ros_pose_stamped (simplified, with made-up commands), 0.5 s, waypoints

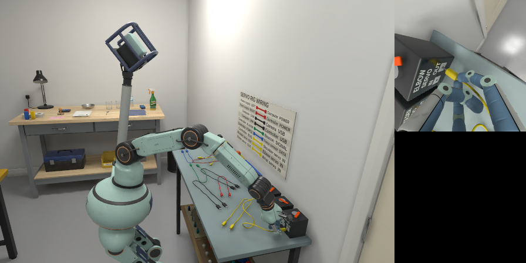R 592 -425 39, 46 -3 -89, -89 4 -46, 13, tips 0 28 100, 7 -2 141, -9 0 142. Base. Camera -10 -1205 795, 25 92 -32, 97 -25 3
pose: {position: {x: 0.5916, y: -0.4248, z: 0.0392}, orientation: {x: -0.671, y: 0.702, z: -0.177, w: 0.159}}
gripper: {position: 0.0129}
thumb: {thumb_x: 0.0000, thumb_y: 0.0276, thumb_z: 0.1004}
index: {index_x: 0.0070, index_y: -0.0015, index_z: 0.1414}
middle: {middle_x: -0.0087, middle_y: -0.0001, middle_z: 0.1418}
base: {forward: 0.0000, left: 0.0000, turn_left: 0.000}

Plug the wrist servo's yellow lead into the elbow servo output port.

pose: {position: {x: 0.5959, y: -0.4249, z: 0.0401}, orientation: {x: -0.671, y: 0.702, z: -0.178, w: 0.160}}
index: {index_x: -0.0084, index_y: -0.0022, index_z: 0.1326}
middle: {middle_x: 0.0066, middle_y: -0.0020, middle_z: 0.1327}
base: {forward: 0.0000, left: 0.0003, turn_left: 0.000}
